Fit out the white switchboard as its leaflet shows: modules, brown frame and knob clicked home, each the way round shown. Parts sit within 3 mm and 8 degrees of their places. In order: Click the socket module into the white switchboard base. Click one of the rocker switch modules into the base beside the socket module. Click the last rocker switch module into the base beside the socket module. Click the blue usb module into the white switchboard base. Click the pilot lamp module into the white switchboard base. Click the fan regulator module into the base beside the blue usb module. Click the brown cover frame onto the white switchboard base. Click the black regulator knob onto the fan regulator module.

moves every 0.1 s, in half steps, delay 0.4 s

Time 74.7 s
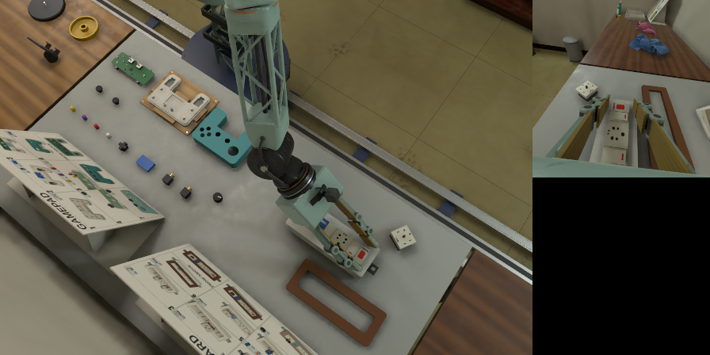C567 R551765313561564453439500421059e489610412

R535480511498450498500
R541488513500446500500
R545494514500442502500
R547500514500440502500
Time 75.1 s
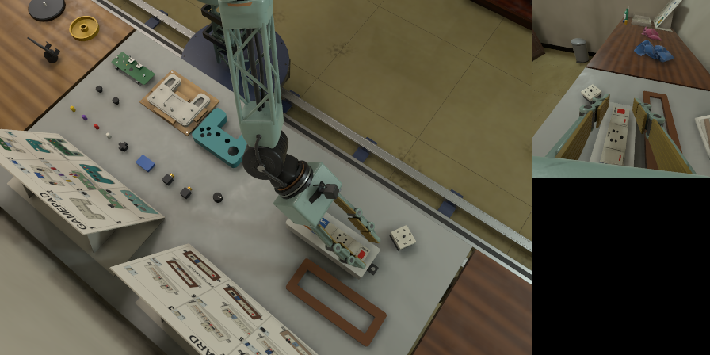C567 R552759314566563459447499415062e486607413

R541508511501442504500
R529510508501450506500
R523510507501456506500
R519512507499460504500
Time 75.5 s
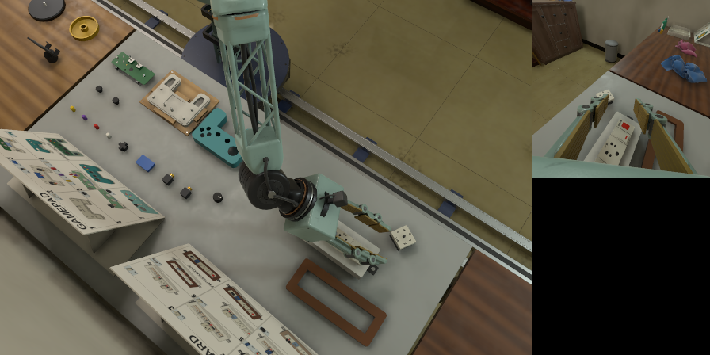C567 R560755316575564484482498402065e485616410

R515516506499464504500
R511514506499474504500
R507512505500486502500
R505506505500494500500
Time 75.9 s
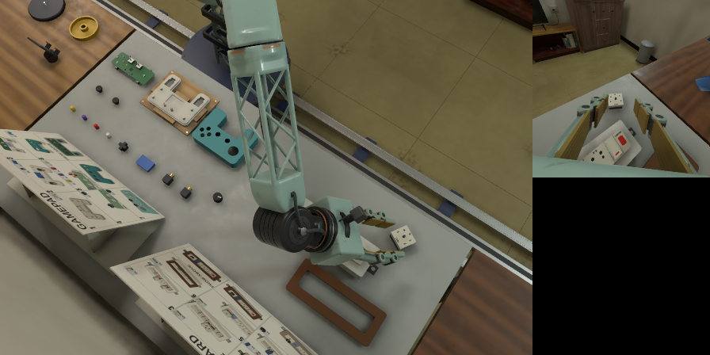C567 R567756318571569513519499402065e490636405

R502504502500498498500
hold
hold
R500500500
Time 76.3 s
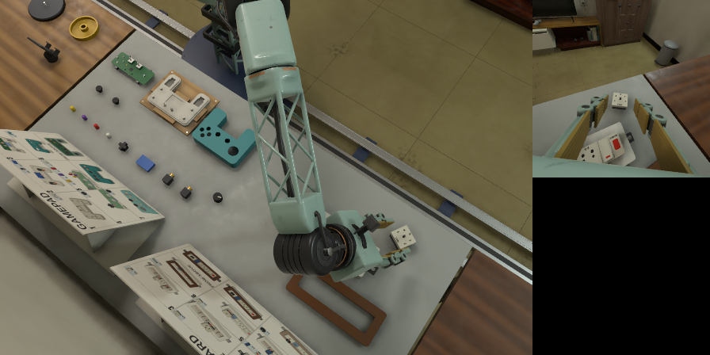C567 R569759318564572526538500408065e494655404

hold
hold
hold
R504504501
